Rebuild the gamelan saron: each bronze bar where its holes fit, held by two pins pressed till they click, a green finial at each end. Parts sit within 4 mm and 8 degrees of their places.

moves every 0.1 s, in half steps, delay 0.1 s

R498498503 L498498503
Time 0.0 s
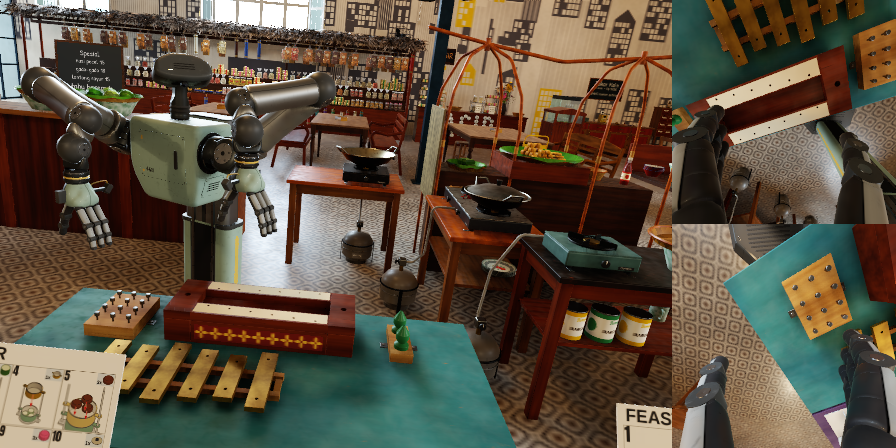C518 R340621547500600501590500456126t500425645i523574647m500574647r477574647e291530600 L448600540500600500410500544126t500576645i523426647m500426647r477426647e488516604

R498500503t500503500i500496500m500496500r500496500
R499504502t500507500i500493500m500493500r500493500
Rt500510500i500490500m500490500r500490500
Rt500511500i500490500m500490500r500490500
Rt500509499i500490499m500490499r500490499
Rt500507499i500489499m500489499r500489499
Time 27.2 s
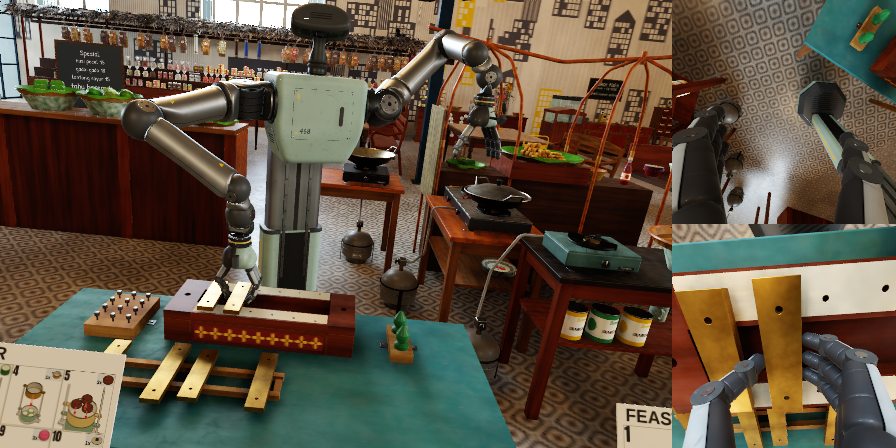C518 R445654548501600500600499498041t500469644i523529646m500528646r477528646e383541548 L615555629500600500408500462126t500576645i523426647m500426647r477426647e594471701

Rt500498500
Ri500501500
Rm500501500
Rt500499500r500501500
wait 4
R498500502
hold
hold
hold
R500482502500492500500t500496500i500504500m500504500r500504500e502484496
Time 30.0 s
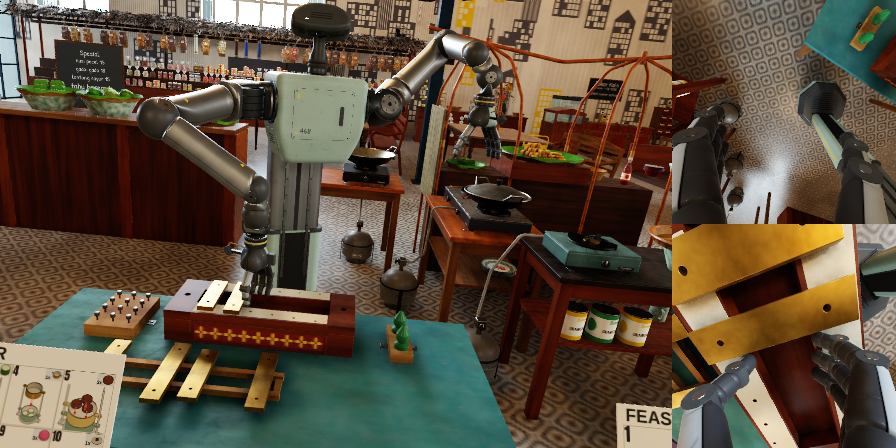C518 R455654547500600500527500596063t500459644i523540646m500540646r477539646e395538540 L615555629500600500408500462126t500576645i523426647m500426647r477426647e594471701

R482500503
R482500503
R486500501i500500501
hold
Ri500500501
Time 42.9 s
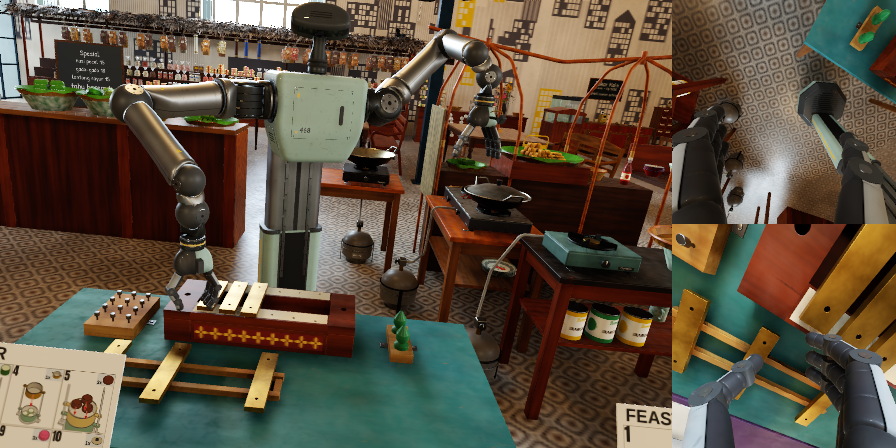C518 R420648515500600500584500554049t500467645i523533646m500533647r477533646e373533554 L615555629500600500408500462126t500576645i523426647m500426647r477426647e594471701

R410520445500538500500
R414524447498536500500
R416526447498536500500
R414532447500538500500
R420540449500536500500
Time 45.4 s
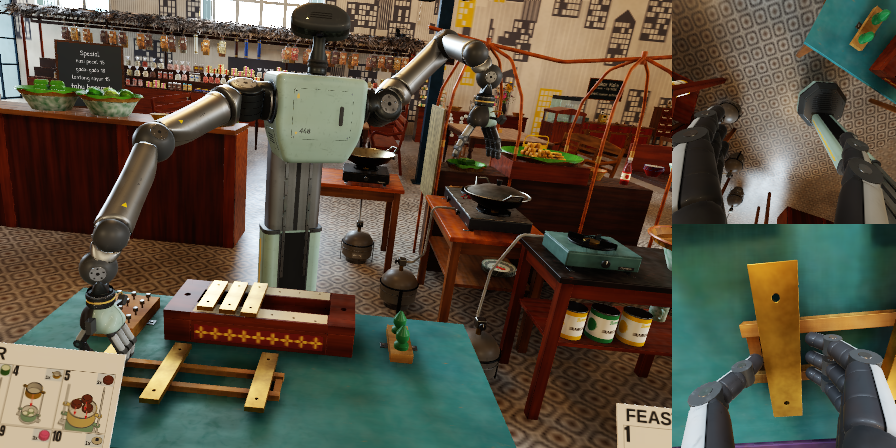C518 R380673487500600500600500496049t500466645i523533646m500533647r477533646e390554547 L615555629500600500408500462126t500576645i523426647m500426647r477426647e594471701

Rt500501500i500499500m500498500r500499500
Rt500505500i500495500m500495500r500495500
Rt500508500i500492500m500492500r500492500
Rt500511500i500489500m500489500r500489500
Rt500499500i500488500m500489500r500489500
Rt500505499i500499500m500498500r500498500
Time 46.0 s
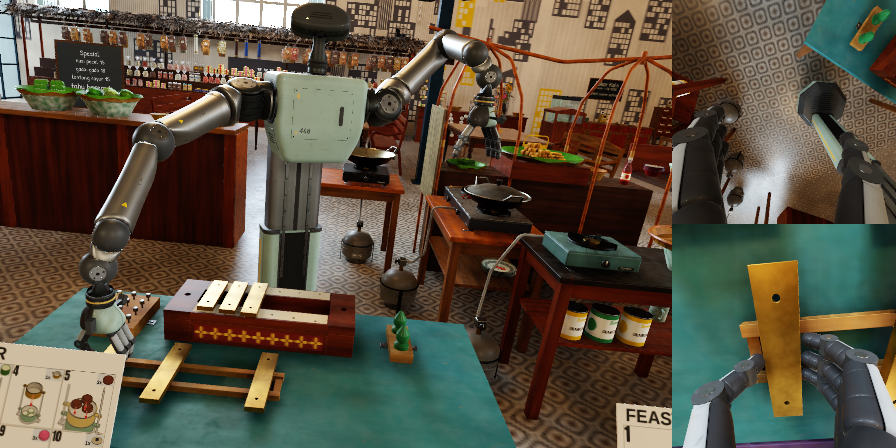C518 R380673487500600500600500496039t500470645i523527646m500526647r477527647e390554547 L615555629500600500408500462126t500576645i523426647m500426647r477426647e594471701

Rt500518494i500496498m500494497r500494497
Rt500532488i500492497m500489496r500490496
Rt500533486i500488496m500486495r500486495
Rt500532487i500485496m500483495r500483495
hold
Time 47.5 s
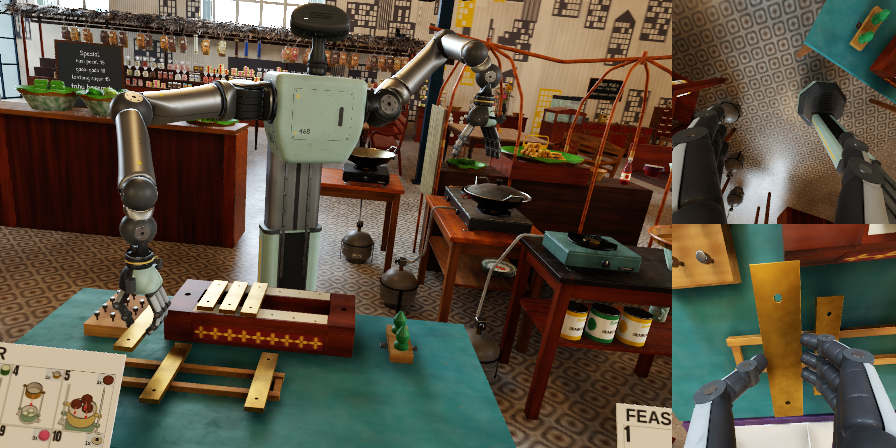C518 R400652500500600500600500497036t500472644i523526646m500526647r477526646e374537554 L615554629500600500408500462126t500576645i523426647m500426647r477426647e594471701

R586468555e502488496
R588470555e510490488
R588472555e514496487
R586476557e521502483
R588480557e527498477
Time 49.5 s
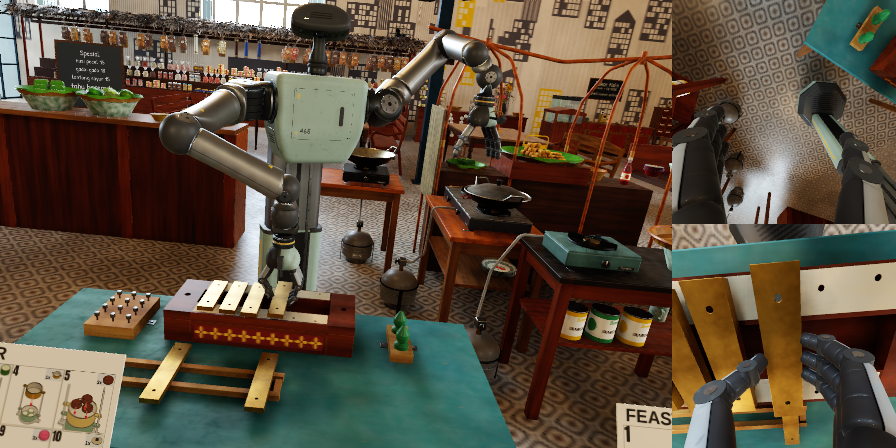C518 R474652547500600501600500497036t500473644i523526646m500526647r477526646e410545536 L615555629500600500408500462126t500576645i523426647m500426647r477426647e594471702

hold
hold
hold
R496494502
R496494502498500500500
hold
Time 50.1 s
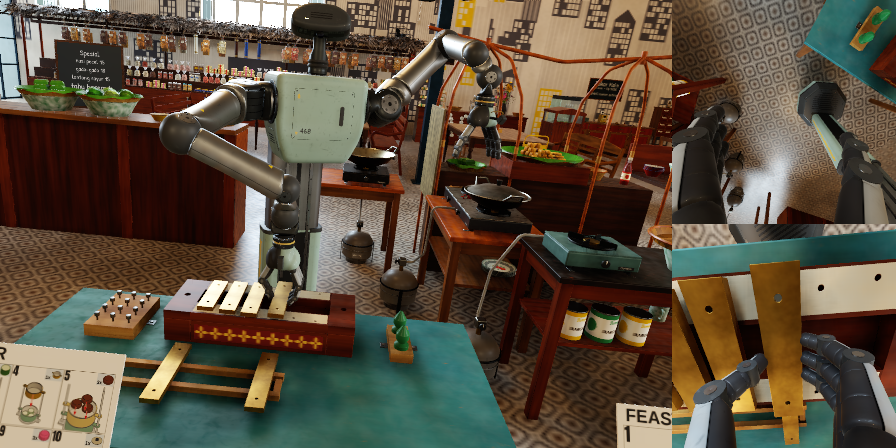C518 R474652547500600501600500497036t500473644i523526646m500526647r477526646e410545536 L615555629500600500408500462126t500576645i523426647m500426647r477426647e594471702

hold
R500496502
R500500502500502498500
R498504502
R498508502t500523492i500488497m500486496r500486496
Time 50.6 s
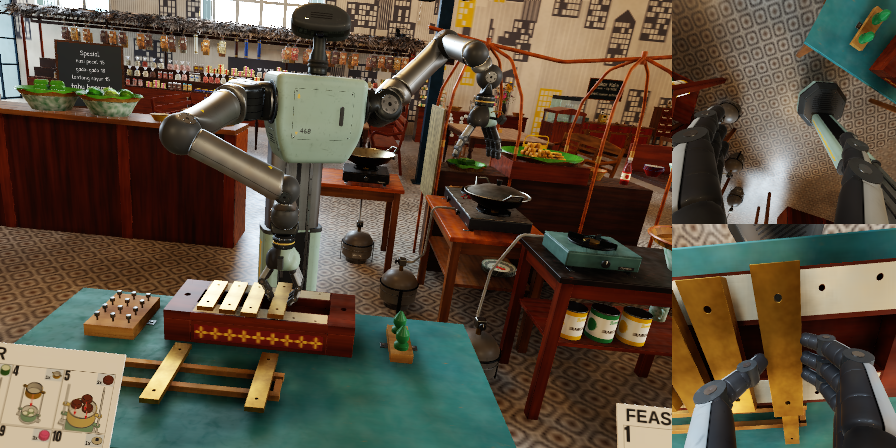C518 R474653547501600500600499497036t500473644i523526646m500526647r477526646e410546536 L615555629500600500408500462126t500576645i523426647m500426647r477426647e594471702

Rt500508498i500496499m500495499r500495499
Rt500499500i500501500m500501500r500501500
hold
Ri500501500m500501500r500501500
Rt500500499i500501500m500501500r500501500
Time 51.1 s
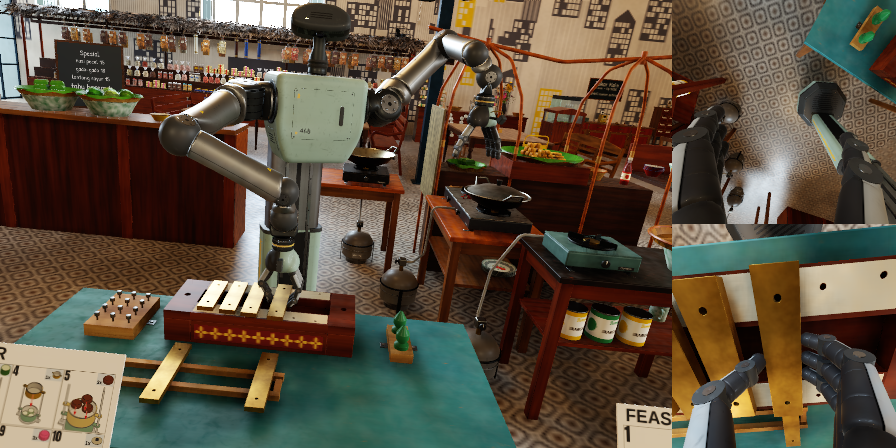C518 R474654547501600500600499496040t500470645i523527647m500527647r477527647e409546537 L615555629500600500408500462126t500576645i523426647m500426647r477426647e594471701

Rt500498500i500503500m500503500r500503500
Rt500496500i500504500m500504500r500504500
Rt500496500
Rt500498500m500503500r500503500
Ri500502500
Ri500501500
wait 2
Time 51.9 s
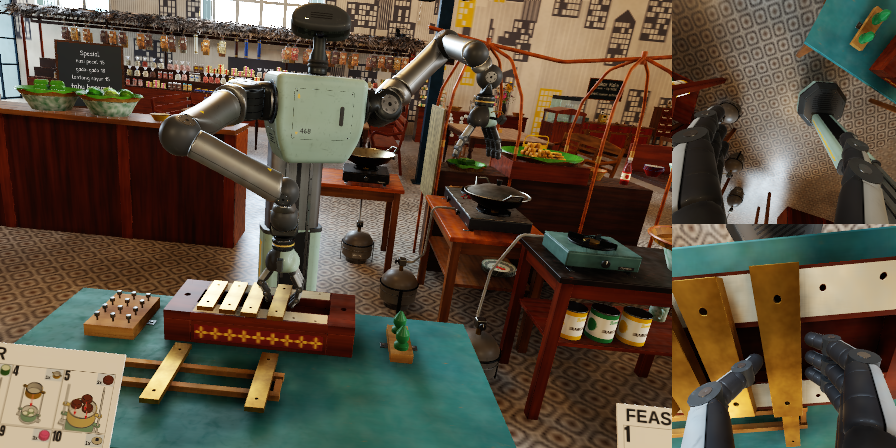C518 R474654547501600500600499496048t500466644i523532647m500532647r477532647e410546537 L615555629500600500408500462126t500576645i523426647m500426647r477426647e594471701

R500482502500492500500t500496501i500504500m500504500r500503500
R504470500500480500500t500493501i500507500m500507500r500507500
R514476498500454500500t500492500i500507500m500507500r500507500
R520490501500430502500i500505500e532484489
R524498501498418502500e538486489
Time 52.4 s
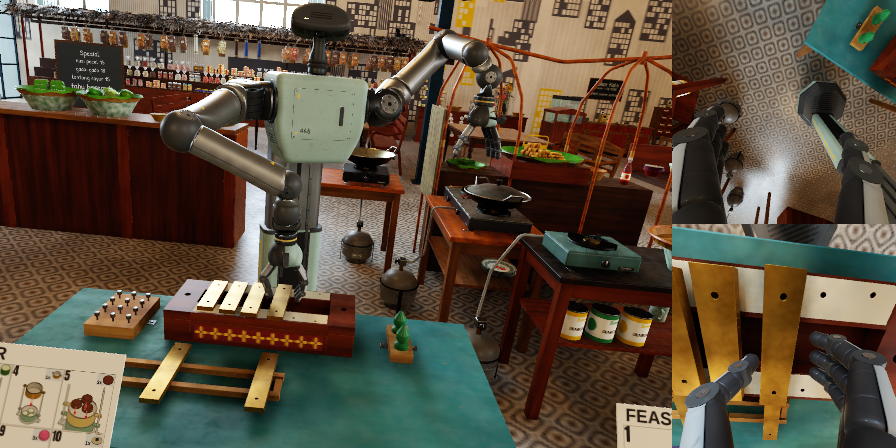C518 R476650547501600501598499522060t500461645i523538647m500538647r477538647e411544536 L615555630500600500408500462126t500576645i523426647m500426647r477426647e594471701

R526500499498416500500e536488491
R524500499500418500500r500501500e534486491
R522498501498418500500
R520498501498420500500
R518502501498430500500
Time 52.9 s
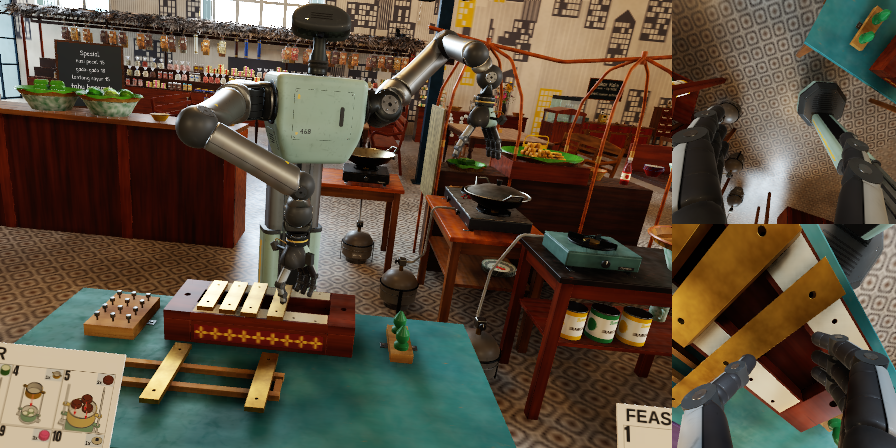C518 R483650547501600500553500585064t500458645i523539647m500539647r477540647e420540533 L615555629500600500408500462126t500576645i523426647m500426647r477426647e594471701

R510514500500458500500
R500524502500484500500
R492518502
R486506502500500500500
R482500501
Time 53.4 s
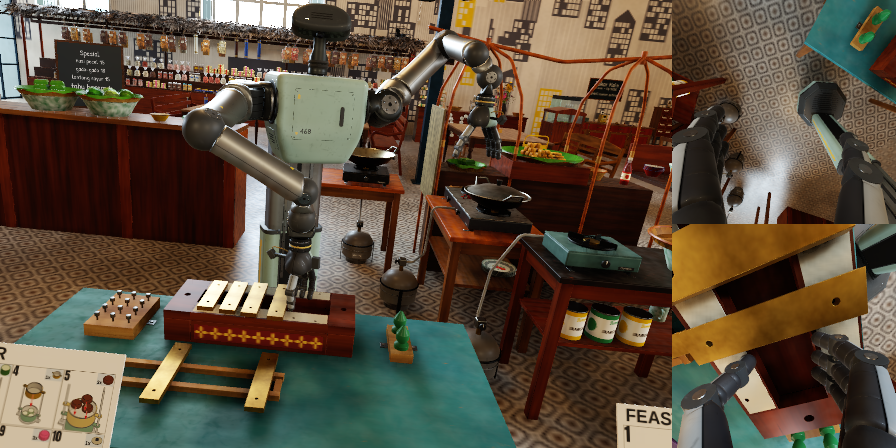C518 R485654546500600500528500596064t500458645i523539647m500539647r477540647e424541533 L615555629500600500408500462126t500576645i523426647m500426647r477426647e594471701

R482498501
R482498501
R482498501
R484498501
hold
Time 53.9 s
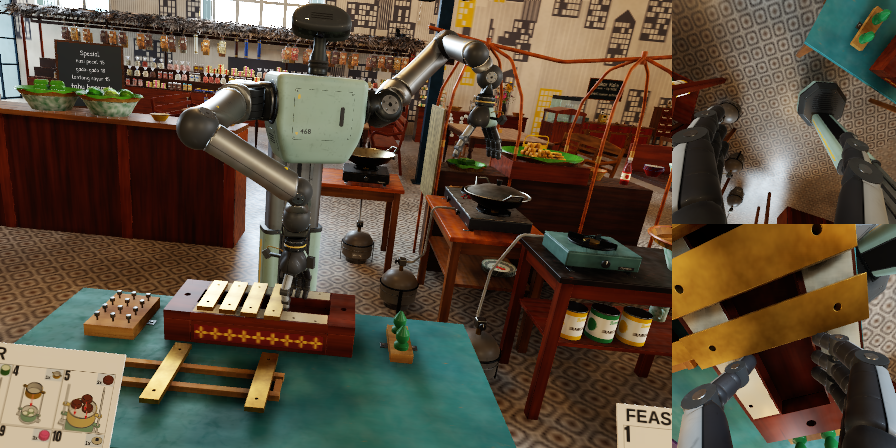C518 R481654547501600500528500596064t500458645i523540647m500539647r477540647e421541533 L615555630500600500408500462126t500576645i523426647m500426647r477426647e594471702

hold
Rt500500501
hold
R498496500t500502501i500498500m500498500r500498500
R504478494500504500500t500505500i500495500m500495500r500495500
R507462480500512500500e504472496
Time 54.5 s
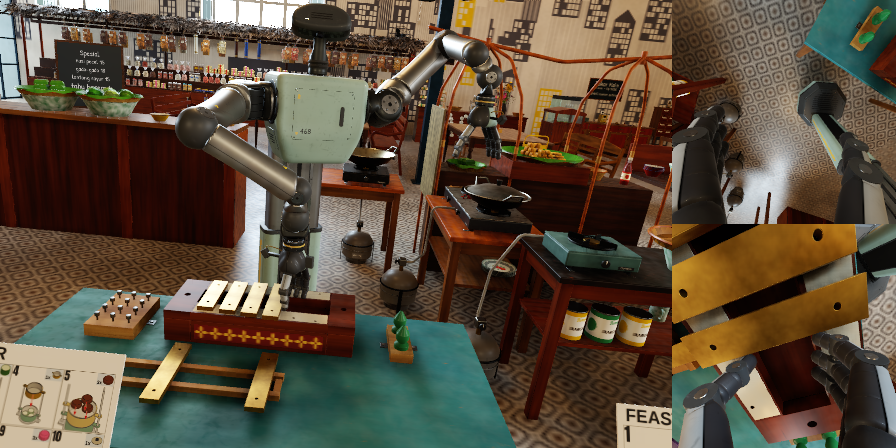C518 R481653546500600500529500596062t500459645i523540647m500539647r477539647e420541534 L615555629500600500408500462126t500576645i523426647m500426647r477426647e594471701

R498468446500534500500t500505500i500495500m500495500r500495500
R485484413500556500500t500506499
R480500397500566498500t500518496i500491498m500491498r500491498
R478508391500570498500t500502500i500498500m500498500r500498500
R478514395500570500500
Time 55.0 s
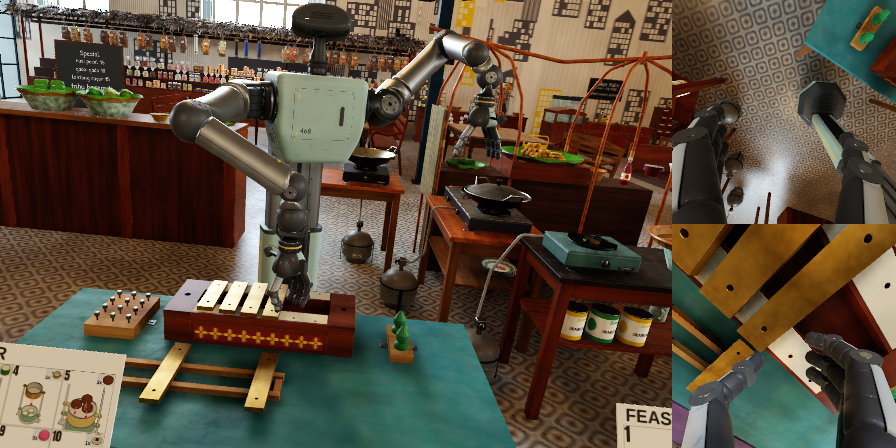C518 R479649526500600500567500574042t500471644i523531646m500531646r477531646e417537534 L615555630500600500408500462126t500576645i523426647m500426647r477426647e594471701

R478518395500568500500
R480526399500566498500e526522499
R480532399498566498500t500498500m500501500
R481544407498560500500
R483554419500554500500
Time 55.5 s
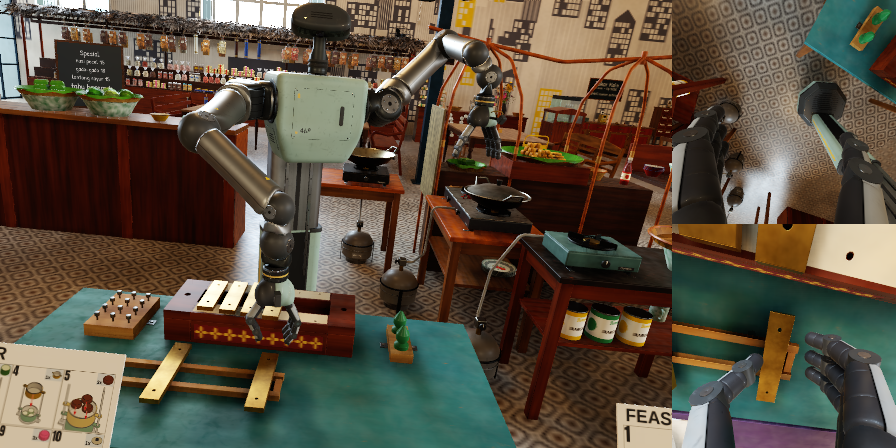C518 R474656497500600501598500519048t500466645i523532647m500532647r477532647e422543534 L615555630500600500408500462126t500576645i523426647m500426647r477426647e594471702

R490554448498534500500
R495546478498514500500
R496526496498504500500
hold
R498498502
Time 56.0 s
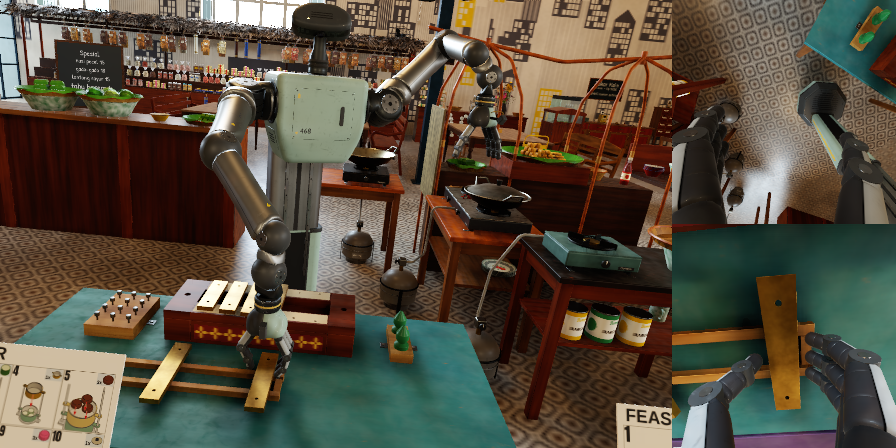C518 R472667487500600501600500497049t500466645i523532647m500532647r477532647e434554536 L615555629500600500408500462126t500576645i523426647m500426647r477426647e594471702

hold
R498502500
R498510490
R497520482
R496524486
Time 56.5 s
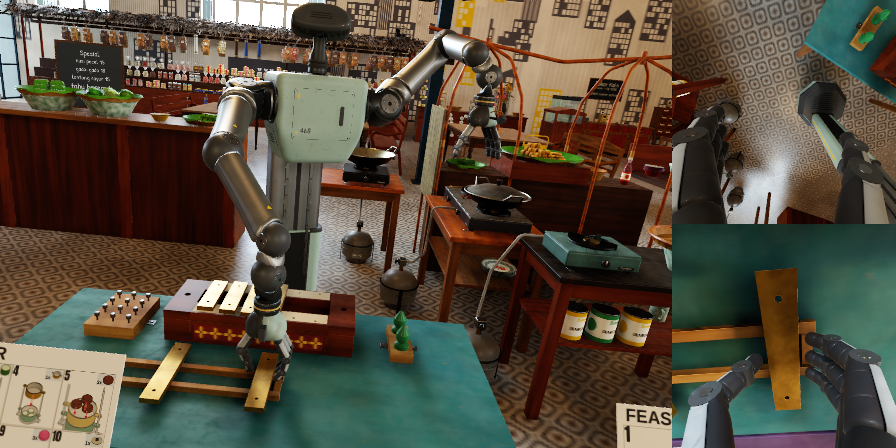C518 R472669485500600500600500497049t500466645i523532647m500532647r477532647e435555536 L615555629500600500408500462126t500576645i523426647m500426647r477426647e594471702

R496524496
hold
R498502502
hold
Rt500502500i500498500m500498500r500498500
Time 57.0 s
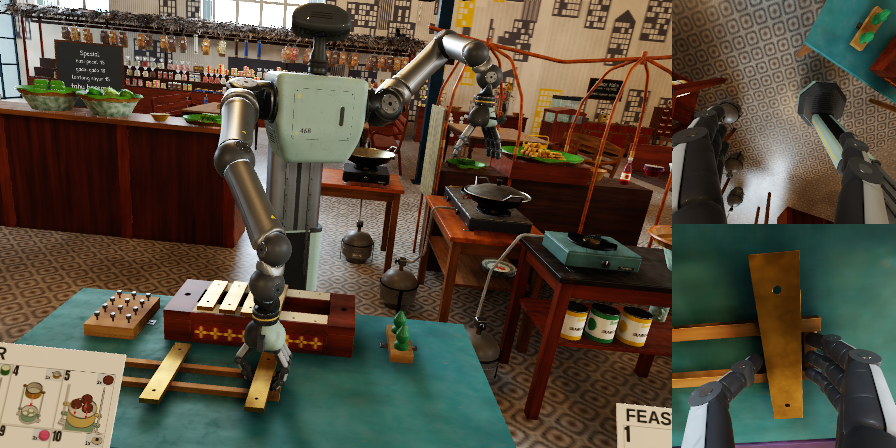C518 R472673484500600500600500497049t500466645i523532647m500532647r477532647e442559538 L615555630500600500408500462126t500576645i523426647m500426647r477426647e594471702

Rt500505500i500495500m500494500r500495500
Rt500509500i500491500m500491500r500491500
Rt500511500i500489500m500489500r500488500
Rt500501500i500496500m500499500r500495500
Rt500512496i500496498m500495498r500497499
Rt500524491i500490497m500489496r500492497
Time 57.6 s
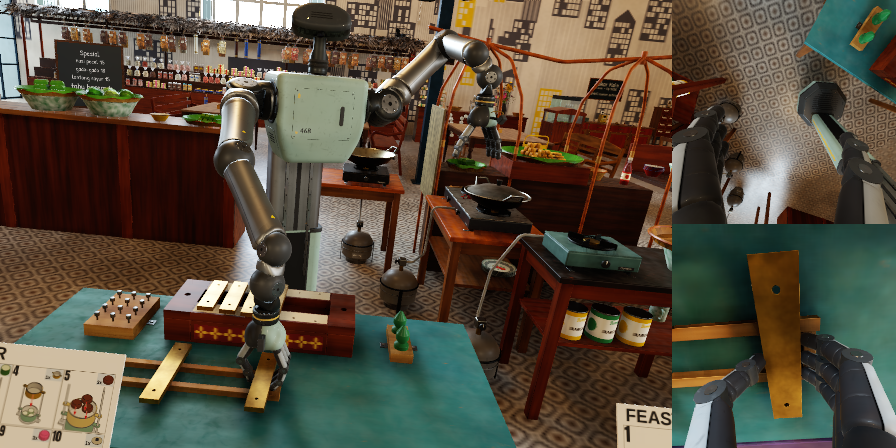C518 R472673484500600500600500497039t500469646i523526647m500526647r477526647e441559538 L615555630500600500408500462126t500576645i523426647m500426647r477426647e594471702

Rt500532486i500485495m500484494r500487495
Rm500484495r500486495
Rt500531487i500482495m500481495r500484496
Rr500484496
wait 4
R498498504
hold
hold
R498474506
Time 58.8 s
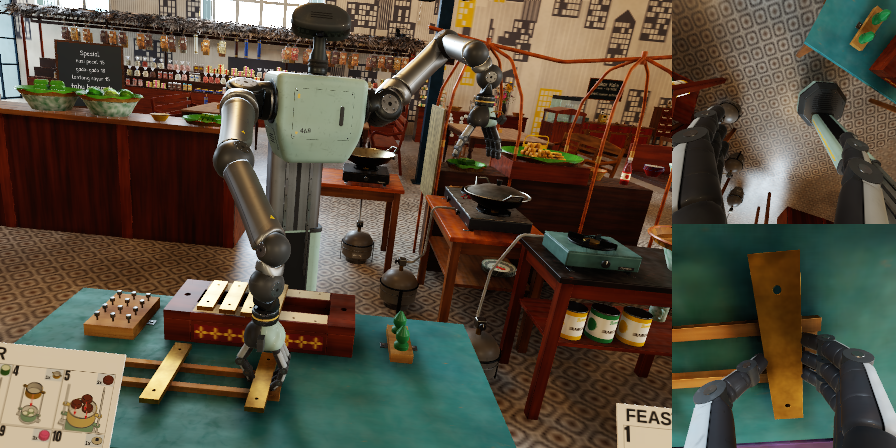C518 R472674484501600500600499497036t500472644i523526646m500526647r477526646e441559538 L615555629500600500408500462126t500576645i523426647m500426647r477426647e594471702

R498446508
R502416514
R505392528e437432480
R512394550e438434486
R517412571e450450492
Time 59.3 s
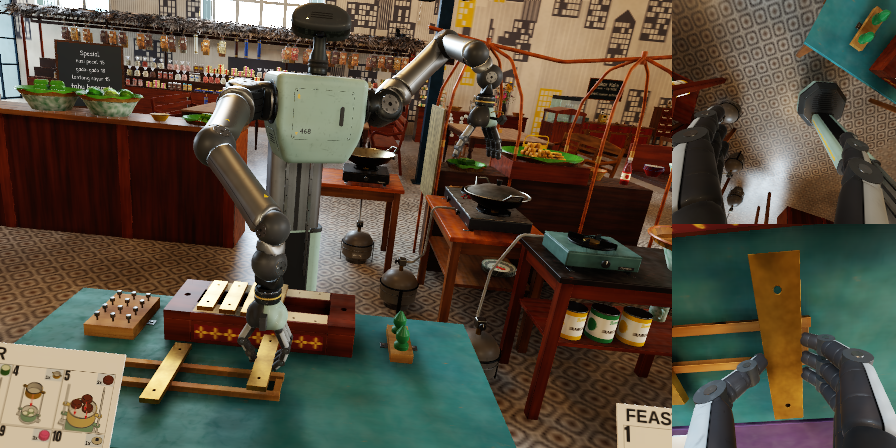C518 R472659487500600500600500497036t500472644i523526647m500526647r477526646e428548534 L615555629500600500408500462126t500576645i523426647m500426647r477426647e594471702

R521434587e460472499
R527450593e470480501
R528468601e482490501
R528478603e492502502
R528488609e502504500
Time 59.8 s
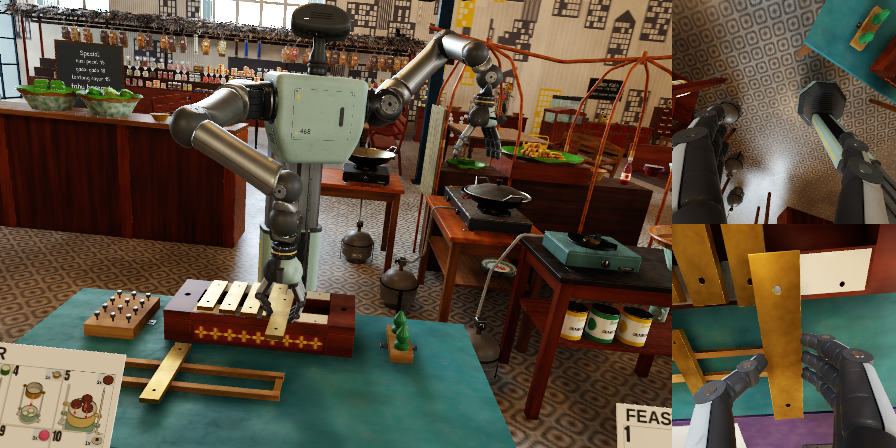C518 R479643510500600499600500497036t500473644i523526647m500526647r477526646e416540534 L615555629500600500408500462126t500576645i523426647m500426647r477426647e594471702

R528498609e510514500
R528508605e522518499
R527516599e528520499
R519522579e526526501
R512526556e522526503
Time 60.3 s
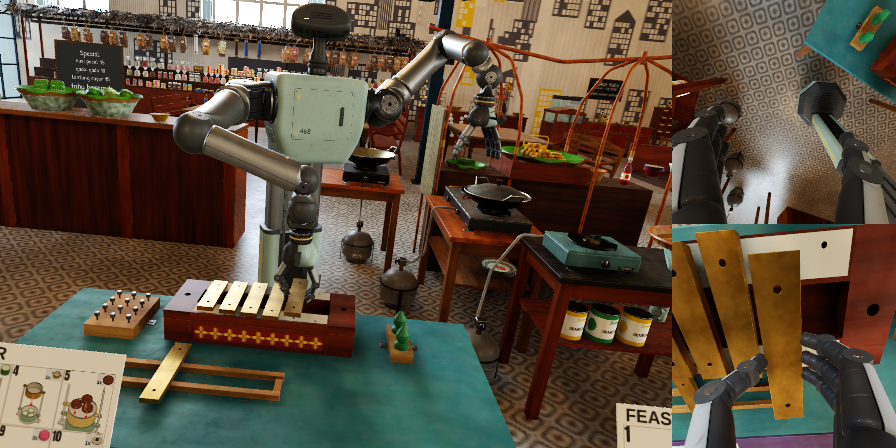C518 R486645539500600499600500497036t500473644i523526647m500526647r477526646e419544534 L615555629500600500408500462126t500576645i523426647m500426647r477426647e594471702

R505524528e514518502
R500518510e506512502
R498508502e502508502
Re500502500
hold
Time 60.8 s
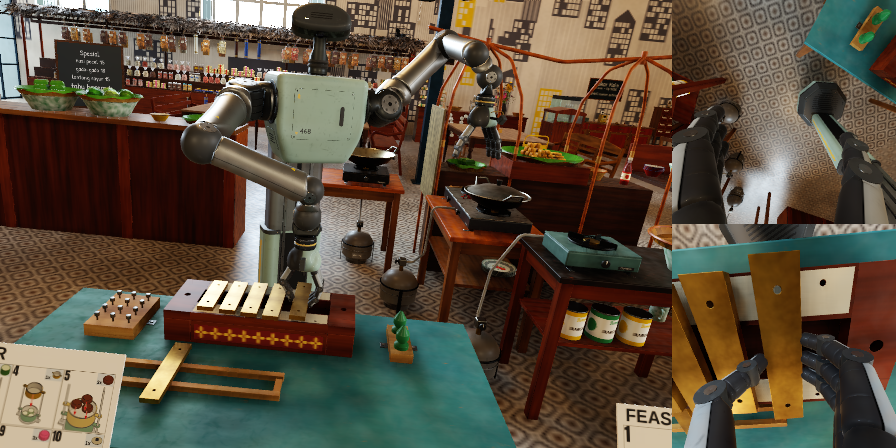C518 R488652546500600500600500497036t500473644i523526647m500526647r477526647e423550535 L615555629500600500408500462126t500576645i523426647m500426647r477426647e594471702

hold
R498496500500502498500
R498502496502502496500
R498506498
R498510500t500523492i500486496m500485496r500488497
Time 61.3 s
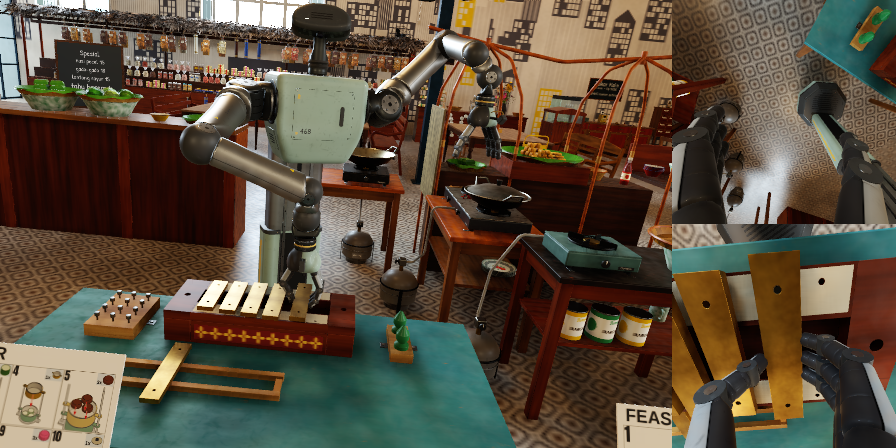C518 R488653546501600501600499496036t500473644i523526647m500526647r477526647e422550535 L615555629500600500408500462126t500576645i523426647m500426647r477426647e594471702

Rt500508498i500495499m500495499r500496499
Rt500499500i500501500m500501500r500501500
hold
Ri500501500m500501500r500501500
Rt500500499i500501500m500501500r500501500
